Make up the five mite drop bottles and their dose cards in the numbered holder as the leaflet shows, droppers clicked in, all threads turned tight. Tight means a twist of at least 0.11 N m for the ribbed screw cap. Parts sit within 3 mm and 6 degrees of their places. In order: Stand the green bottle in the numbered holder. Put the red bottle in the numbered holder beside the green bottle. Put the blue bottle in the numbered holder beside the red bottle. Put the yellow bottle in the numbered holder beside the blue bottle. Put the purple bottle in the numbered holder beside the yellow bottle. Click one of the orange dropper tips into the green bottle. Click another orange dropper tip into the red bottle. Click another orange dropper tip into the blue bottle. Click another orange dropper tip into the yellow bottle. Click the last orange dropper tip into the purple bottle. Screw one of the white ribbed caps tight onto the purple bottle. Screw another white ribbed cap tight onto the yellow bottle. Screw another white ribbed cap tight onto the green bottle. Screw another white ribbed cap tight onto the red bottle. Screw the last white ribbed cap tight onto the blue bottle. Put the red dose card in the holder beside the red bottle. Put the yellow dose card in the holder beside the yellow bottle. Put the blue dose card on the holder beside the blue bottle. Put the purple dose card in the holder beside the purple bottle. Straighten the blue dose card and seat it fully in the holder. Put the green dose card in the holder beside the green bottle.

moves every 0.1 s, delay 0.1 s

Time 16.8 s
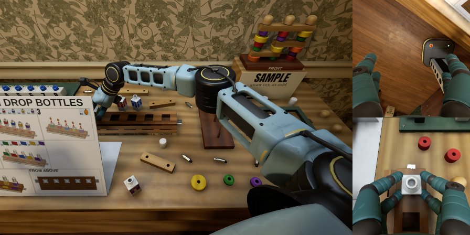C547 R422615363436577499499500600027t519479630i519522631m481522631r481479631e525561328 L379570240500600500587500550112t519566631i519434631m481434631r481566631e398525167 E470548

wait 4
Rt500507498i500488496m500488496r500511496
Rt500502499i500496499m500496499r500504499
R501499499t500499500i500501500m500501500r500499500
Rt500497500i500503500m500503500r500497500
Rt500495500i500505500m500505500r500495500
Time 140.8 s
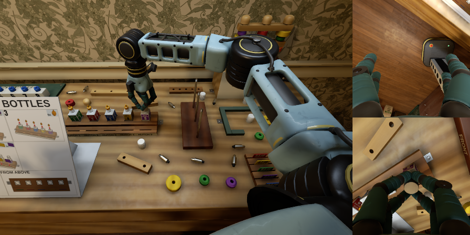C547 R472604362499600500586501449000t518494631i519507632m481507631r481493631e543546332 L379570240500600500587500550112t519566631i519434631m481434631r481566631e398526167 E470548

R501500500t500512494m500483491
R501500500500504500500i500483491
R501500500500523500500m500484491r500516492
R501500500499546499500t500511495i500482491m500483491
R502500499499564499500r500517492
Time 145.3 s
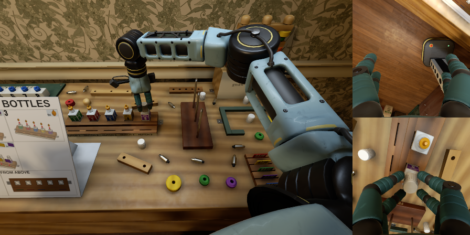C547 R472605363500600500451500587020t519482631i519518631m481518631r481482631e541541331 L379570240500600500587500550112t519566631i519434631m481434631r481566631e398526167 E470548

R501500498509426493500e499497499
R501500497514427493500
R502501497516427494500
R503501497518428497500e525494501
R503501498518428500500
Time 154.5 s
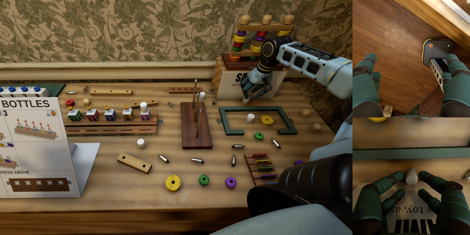C547 R584615390500599514400500500024t519480631i519520631m481520631r481480631e602553309 L379570241500600500587500550112t519566631i519434631m481434631r481566631e397526167 E470548

R500520503
R500519501
R500516499t500505500i500495500m500496500r500504500
R500510499
R500506499i500495500m500496500r500504500
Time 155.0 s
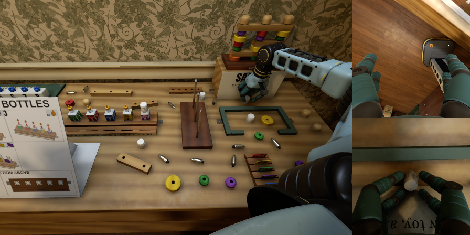C547 R584622392500599514400500500019t519483631i519518631m481519631r481482631e601553310 L379570241500600500587500550112t519566631i519434631m481434631r481566631e397526167 E470548

Rt500505500i500495500m500496500r500504500
Ri500495500m500496500r500504500
Rt500505500i500495500m500496500r500504500
Rt500505500i500495500m500496500r500504500
Rt500505500i500495500m500496500r500504500
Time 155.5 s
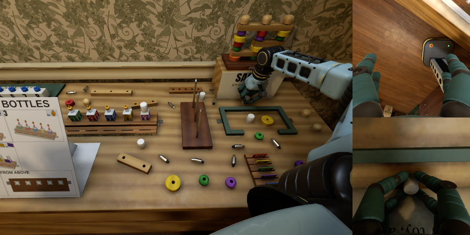C547 R584623392500599514400500500005t519489631i519511631m481513631r481488631e600553310 L379570241500600500587500550112t519566631i519434631m481434631r481566631e397526167 E470548

Rt500505500i500495500m500496500r500504500
Rt500504500i500495500m500496500r500504500
Rm500496500r500505500
R500496498500499500500m500495500r500499500
R498479497500496500500i500496498m500499499r500502499
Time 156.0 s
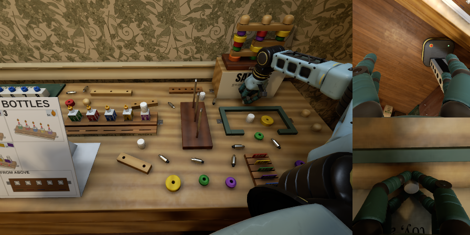C547 R584623392500599514400500500000t519494632i519507632m481509631r481492631e601553310 L379570241500600500587500550112t519566631i519434631m481434631r481566631e397526167 E470548

R495458495499491500500t500505497i500491496m500494497r500506497
R486438488499484500500t500507497i500489495m500493496r500509496
R475426481499477500500
R462424472499471500500
R451428466498466500500
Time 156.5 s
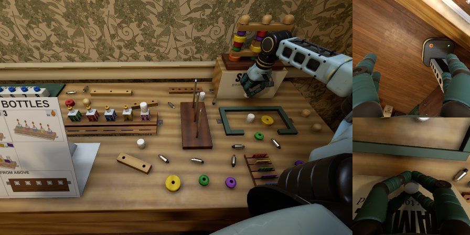C547 R579604388497599514402500483000t519495631i519506632m481506630r481494630e603552307 L379570241500600500587500550112t519566631i519434631m481434631r481566631e397526167 E470548

R441436462498464499500
R433444460498462499500
R426452459498461499500
R421459460498460499500e480480519
R417466462497459499500e474476523
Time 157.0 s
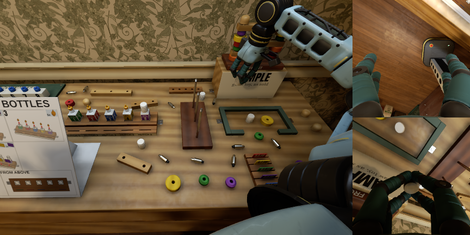C547 R555581375493599510421501439000t519495631i519506632m481506630r481494630e601548310 L379570241500600500587500550112t519566631i519434631m481434631r481566631e397526167 E470548

R414472464497459499500e466472527
R411478468498459499500
R408483472498459499500
R406488477499458499500
R404494481499458499500e431476529
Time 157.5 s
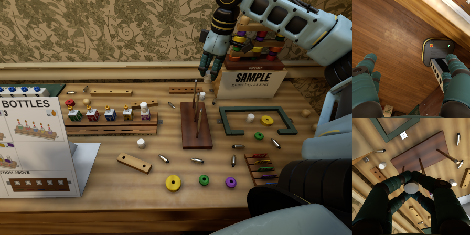C547 R521572363492600504464501407000t519495631i519506632m481506630r481494630e585538321 L379570241500600500587500550112t519566631i519434631m481434631r481566631e397526167 E470548

R403499486499458499500
R402505490499458500500
R403512495500457500500
R404520498500457500500e407501507
R408531502501456500500
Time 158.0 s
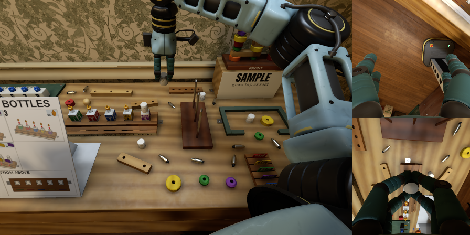C547 R485572359494600498519499402000t519495631i519506632m481506630r481494630e553533330 L379570241500600500587500550112t519566631i519434631m481434631r481566631e398526167 E470548

R415540505502456500500
R431551505502460500500
R450556504502465501500
R471545502502476501500
hold
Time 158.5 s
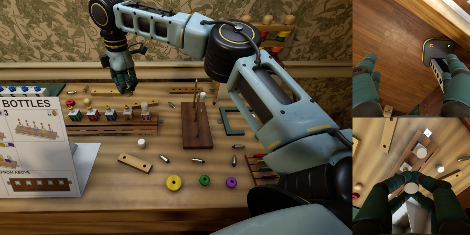C547 R457589362498600495567498426000t519495631i519506632m481506630r481494630e525541327 L379570240500600500587500550112t519566631i519434631m481434631r481566631e398526167 E470548

hold
Rt499505498i500491496m500496499r500505498
R500501499t499504498i500492497m500497499r500504499
hold
R501501500501499500500
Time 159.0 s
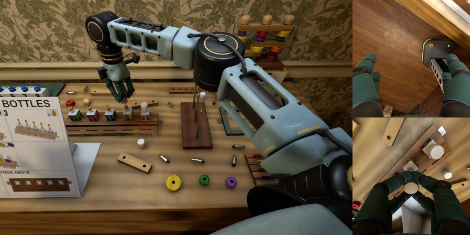C547 R454593362497600497572500431000t519495631i519507632m481506630r481494630e523543327 L379570240500600500587500550112t519566631i519434631m481434631r481566631e398526167 E470548

R502505501502491499500
R502510502504484498500
R502515501504484498500
R502518501
R502519500t500505498e498506501
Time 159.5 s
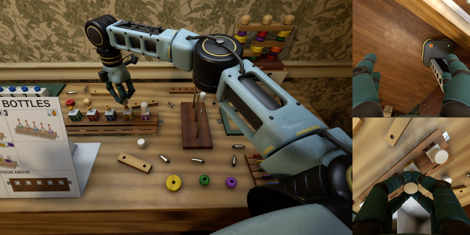C547 R454597362499600500581500441000t519494631i519506632m481506630r481494631e523545327 L379570240500600500587500550112t519566631i519434631m481434631r481566631e398526167 E470548

R502517500
R502513499
R501509499
R501505499
hold
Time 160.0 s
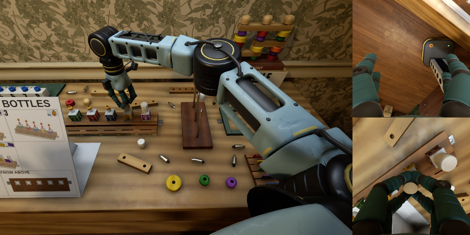C547 R454602363499600501582501443000t519494631i519506632m481507630r481494631e523546327 L379570240500600500587500550112t519566631i519434631m481434631r481566631e398526167 E470548

hold
R502501499499523500500t500506497i500490495m500494497r500506497
R503501500499546499500t500509496i500485493m500489495r500511495
R503501500499566499500t500513494i500480489m500484492r500516492e497499498
R503500500500574499500t500514493i500478488m500482491r500518491
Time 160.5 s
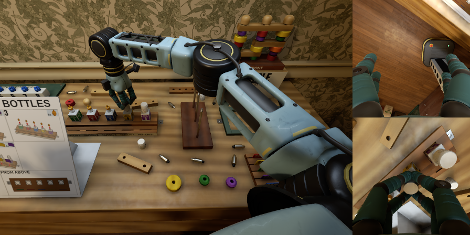C547 R454603363500600500565500424000t519495631i519506632m481506630r481495630e522546327 L379570241500600500587500550112t519566631i519434631m481434631r481566631e398526167 E470548

R502500500500577500500t500515492i500477486m500480489r500519489
R502500500500578500500e498498499
R502501500500579500500
R502500500500579500500
R502500499500578500500e498497499
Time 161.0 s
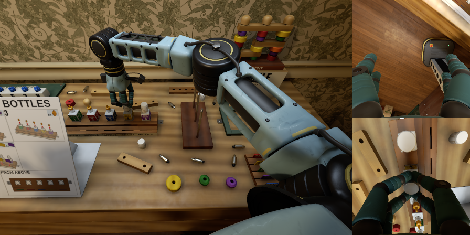C547 R454603363500600500468500405000t519495631i519506631m481506630r481495630e522545327 L379570240500600500587500550112t519566631i519434631m481434631r481566631e398526167 E470548

R502500499500578500500
R502500500500578500500
R501500500500578500500e496498498
R501500500500579500500
R501500499500579500500e497496498
